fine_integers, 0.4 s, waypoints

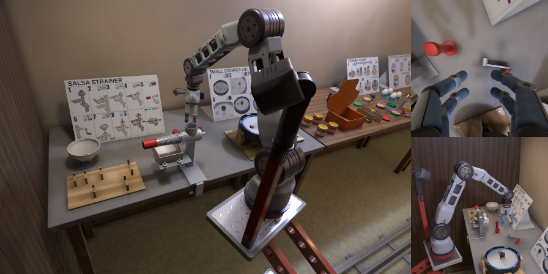R 782 -38 136, 0 1 -100, 75 -66 0, 42, tips 19 -29 146, 18 29 146, -18 29 147, -18 -29 146. Base. Camera 13 639 734, 57 -59 -57, -67 -74 10
78204,-3759,13601,-28605,-12886,-67,4168,1852,-2911,14646,1842,2857,14636,-1842,2854,14666,-1842,-2861,14646,0,0,0

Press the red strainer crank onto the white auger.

81975,-13627,8211,-29575,-10574,-50,4207,1852,-2933,14651,1842,2889,14643,-1842,2958,14662,-1842,-2956,14643,2,3,2
